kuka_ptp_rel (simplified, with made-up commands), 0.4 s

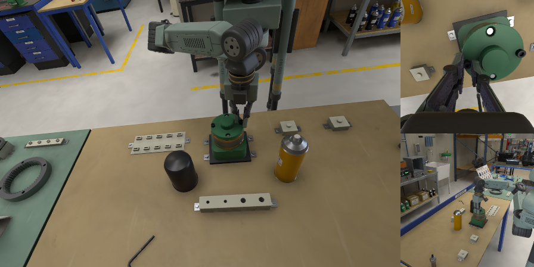R joints 66 113 -64 118 -57 100 -120, 586 2 143, -1 0 -100, 0 -100 0, 12. Torso joints 554. Base. Camera 1030 45 600, -61 -26 -75, -22 96 -15

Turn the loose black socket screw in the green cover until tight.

PTP_REL {A1 0.68, A2 1.12, A3 -0.32, A4 0.23, A5 0.61, A6 -1.16, A7 42.39}
GRIP(8.2)
